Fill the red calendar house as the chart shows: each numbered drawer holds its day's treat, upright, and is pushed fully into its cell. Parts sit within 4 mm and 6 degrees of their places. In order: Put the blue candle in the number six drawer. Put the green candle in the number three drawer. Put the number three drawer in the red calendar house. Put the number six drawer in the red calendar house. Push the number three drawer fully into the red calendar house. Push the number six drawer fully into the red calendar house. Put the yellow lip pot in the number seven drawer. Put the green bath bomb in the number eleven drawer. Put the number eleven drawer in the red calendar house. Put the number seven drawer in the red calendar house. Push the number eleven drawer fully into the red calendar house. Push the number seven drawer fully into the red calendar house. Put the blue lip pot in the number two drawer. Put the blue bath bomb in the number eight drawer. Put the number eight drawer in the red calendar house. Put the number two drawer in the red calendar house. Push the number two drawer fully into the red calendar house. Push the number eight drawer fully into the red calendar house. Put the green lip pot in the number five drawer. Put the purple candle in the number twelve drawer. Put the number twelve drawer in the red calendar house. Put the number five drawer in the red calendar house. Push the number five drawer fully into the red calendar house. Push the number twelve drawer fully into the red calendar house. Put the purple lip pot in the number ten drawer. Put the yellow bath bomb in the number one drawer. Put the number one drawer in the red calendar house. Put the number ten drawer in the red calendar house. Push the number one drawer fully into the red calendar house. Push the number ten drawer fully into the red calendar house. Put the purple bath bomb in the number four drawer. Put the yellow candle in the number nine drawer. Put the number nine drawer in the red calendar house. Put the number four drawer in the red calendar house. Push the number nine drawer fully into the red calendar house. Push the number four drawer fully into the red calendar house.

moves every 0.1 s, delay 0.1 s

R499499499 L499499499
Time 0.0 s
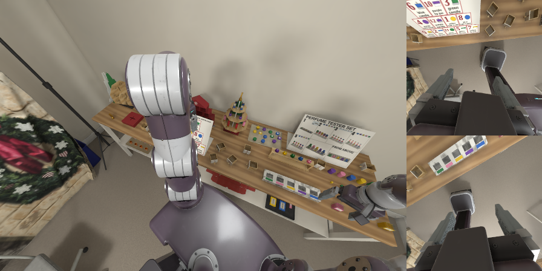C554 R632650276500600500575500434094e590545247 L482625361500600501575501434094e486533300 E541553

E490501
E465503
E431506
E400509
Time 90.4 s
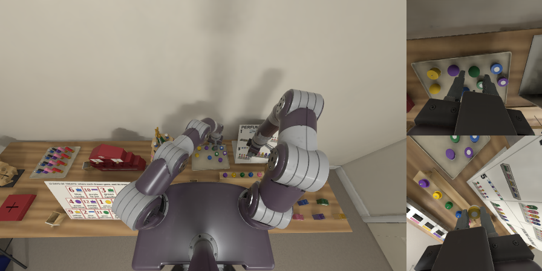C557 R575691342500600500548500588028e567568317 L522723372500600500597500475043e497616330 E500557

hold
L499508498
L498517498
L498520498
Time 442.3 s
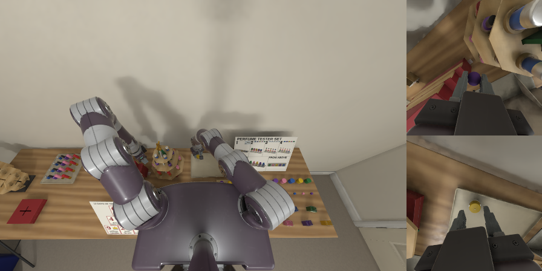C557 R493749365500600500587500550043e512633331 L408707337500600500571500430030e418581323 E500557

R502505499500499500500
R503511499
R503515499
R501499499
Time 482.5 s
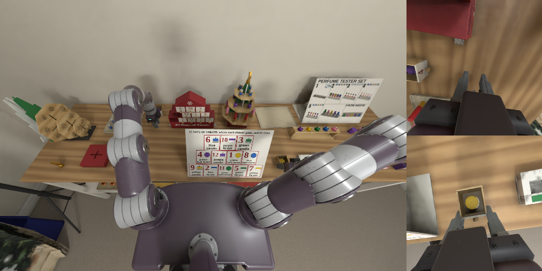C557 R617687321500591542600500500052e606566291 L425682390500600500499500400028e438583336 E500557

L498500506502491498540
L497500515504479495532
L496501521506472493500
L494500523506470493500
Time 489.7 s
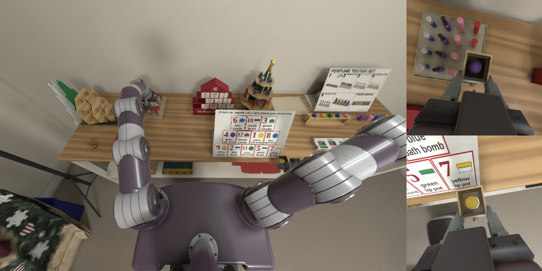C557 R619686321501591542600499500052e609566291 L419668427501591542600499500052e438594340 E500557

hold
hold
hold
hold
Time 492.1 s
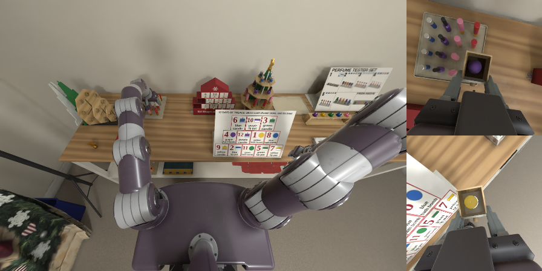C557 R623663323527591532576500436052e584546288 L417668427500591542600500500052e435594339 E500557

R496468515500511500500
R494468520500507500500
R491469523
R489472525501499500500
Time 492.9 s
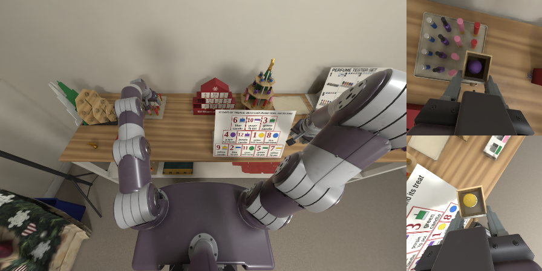C557 R617638340532591527567499425052e567537286 L418668427500591542600500500052e435594339 E500557

R487472527501496500500
R488472526500496500500
R488473526500496501500
R486473526501495500500
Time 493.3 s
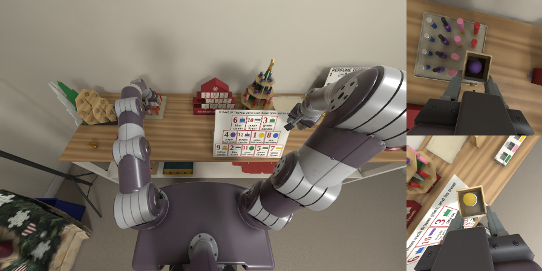C557 R612627352530591529571499429052e563535285 L418668427500591542600500500052e435594339 E500557

R483474525501495500500
R478476523501494500500
R472480520500492500500
R467485516500490500500
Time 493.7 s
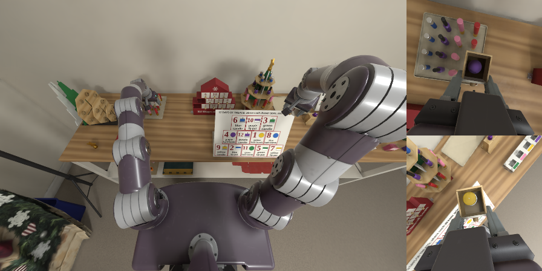C557 R604617363528591532576500435052e561535287 L418668427500591542600500500052e435594339 E500557

R463490511500489501500
R460493507501489501500
R459496505501489501500
R459498503500489500500
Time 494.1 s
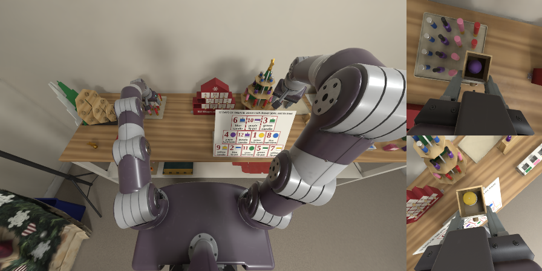C557 R589612368523591535584499446052e557534285 L418668427500591542600500500052e435594339 E500557

R459499503500489500500
R459499503500488501500
R460499503500488501500
R459499503500489501500
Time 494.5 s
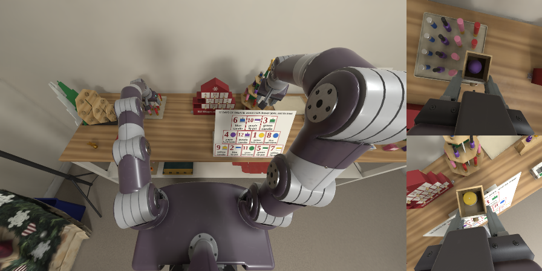C557 R574611370519591538591499458052e553533283 L418668427500591542600500500052e435594339 E500557

R462499502500490501500
R475499501500493501500
hold
hold
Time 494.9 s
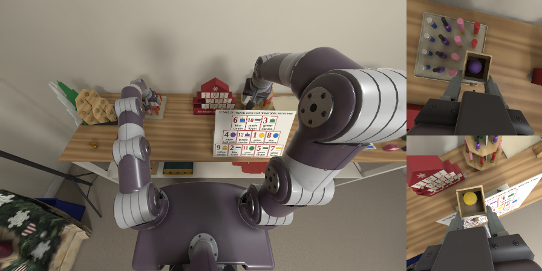C557 R558611372512591540596499473052e550533283 L418668427500591542600500500052e436594339 E500557

hold
hold
hold
R501499498
hold
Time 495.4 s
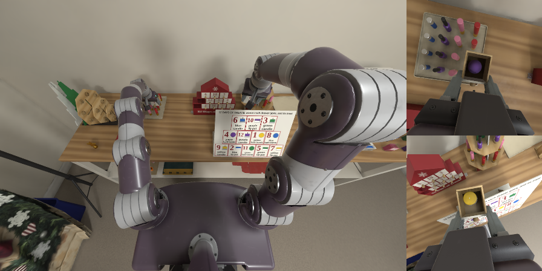C557 R557611372511591540596500474052e550533283 L418668427500591542600500500052e435594339 E500557

hold
hold
R484499500500495500500
R467498502500491500500
R459498503501489500500
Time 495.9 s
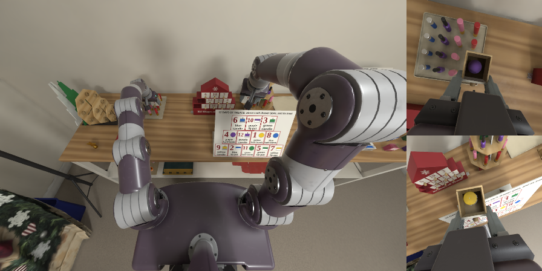C557 R553611372510591541598499478052e550533283 L418668427500591542600500500052e435594339 E500557

R459498503501489500500
R459498503500488501500
R459498503500488501500
R459498503500489501500
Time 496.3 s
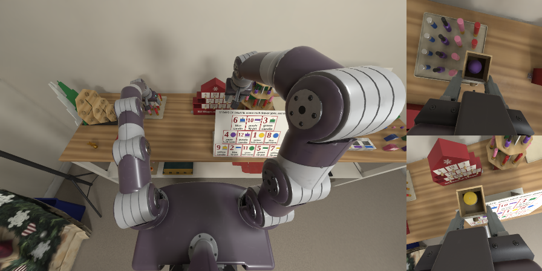C557 R536610374504591542600499494052e547534285 L418668427500591542600500500052e436594339 E500557

R459498503500489501500
R458497503500489501500
R458498502500488501500
R459500503501488501500
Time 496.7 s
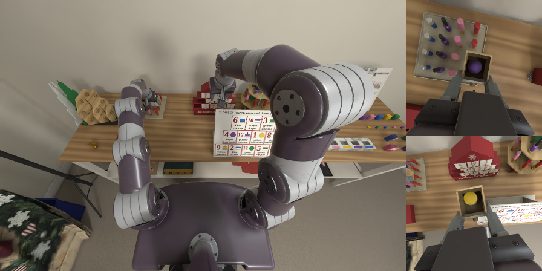C557 R521610376498591542600499507052e542535288 L418668427500591542600500500052e436594339 E500557

R460502505501489501500
R462507508500492501500
R466515511500494501500
R473522514501496501500
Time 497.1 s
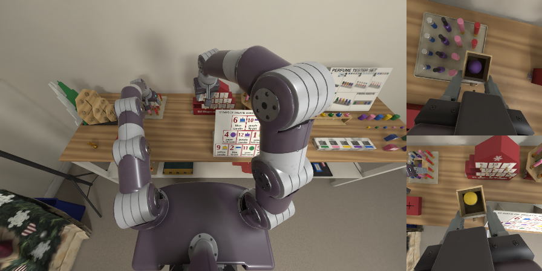C557 R502612379491591540597499522052e537538294 L418668427500591542600500500052e436594339 E500557

R480527516
R486531517501501501500
R490533518501502501500
R492534518501503501500
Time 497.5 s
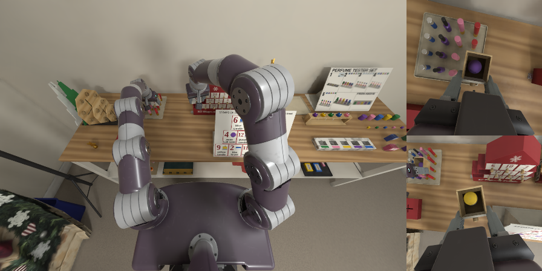C557 R494624386490591540597500524052e530544303 L418668427500591542600500500052e436594339 E500557

R492533518501503500500
R492533518500503500500
R493533518501503501500
R493534518501503501500
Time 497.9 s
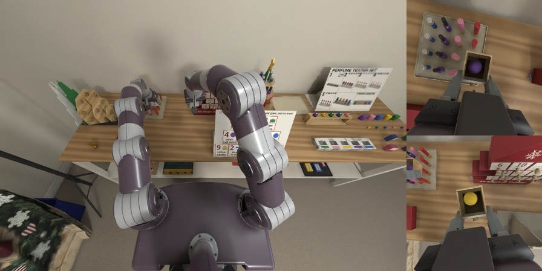C557 R491637393492591541598500520052e524554313 L418668427500591542600500500052e436594339 E500557

R494534518501503501500
R497532515
R500530512501502500500
R504528508
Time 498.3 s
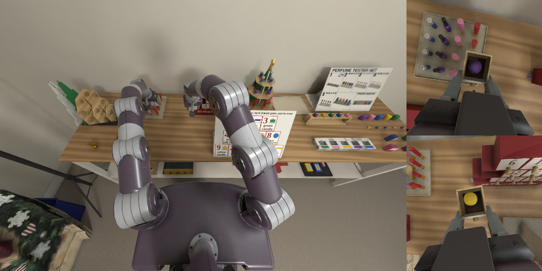C558 R488653400493591541599500516052e520565321 L418668427500591542600500500052e436594339 E500557

R507527505
R509526503
R510525503
R510526503
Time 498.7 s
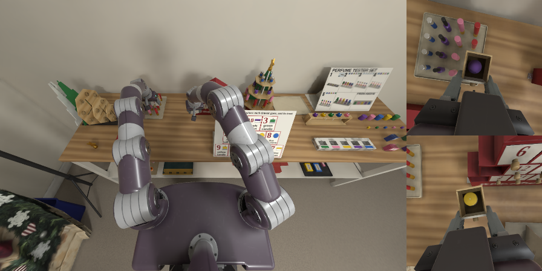C558 R490664403494591541599500515052e519572326 L418668427500591542600500500052e436594339 E500557

R509524505
R506520507
R504515508
R502507506
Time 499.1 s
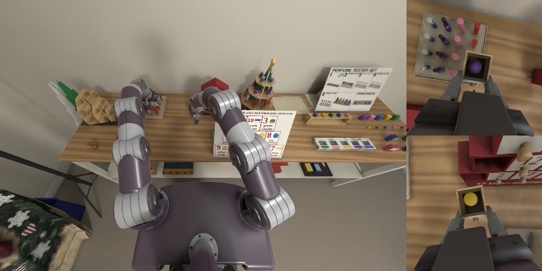C558 R493674406494591541599500515052e520579329 L418668427500591542600500500052e436594339 E500557

R501502501
hold
hold
hold
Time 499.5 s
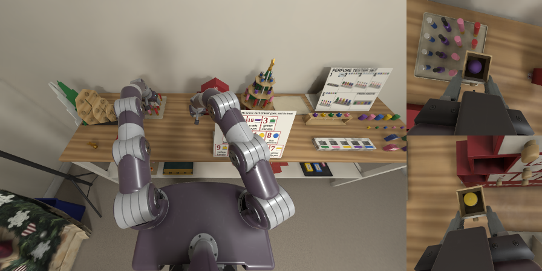C558 R493676407494591542599500515052e520582331 L418668427500591542600500500052e436594339 E500557

hold
R501499499503501502500
R502500499505501503500
R502500498506500503500
R502500498506500503500
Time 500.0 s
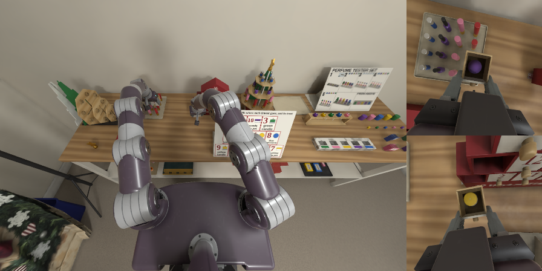C558 R493676407492589545599501514052e520581330 L418668427501591542600500500052e436594339 E500557

R502500498506500504500
R501500499506500504500e502498500 Le500504501
R501500499506500504500
R501501497506500503500
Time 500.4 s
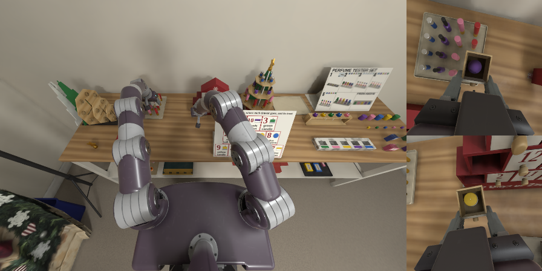C558 R494677407488584552599505515052e521579329 L418668427501591542600500500052e436594339 E500557

R501500496504500502500
R501499497
R500498500498500499500
R501498501495500497500
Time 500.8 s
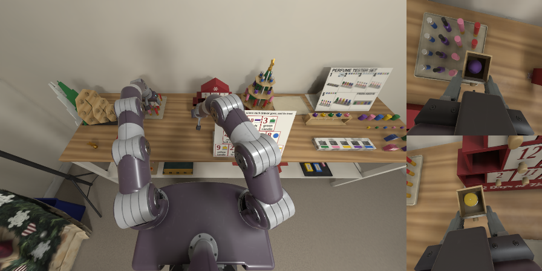C557 R493677407485581557599507515052e522581327 L418668427500591542600500500052e436594339 E500557

R502499500494500496500
R501498498495500497500
R500497498495500497500
R500497498494500497500
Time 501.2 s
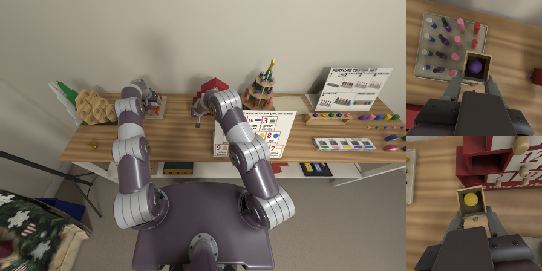C558 R494677407489586550599504515052e520579330 L418668427500591542600500500052e436594339 E500557

R500497499494500497500
R500497500495500498500
R500498500497500499500
R501498499
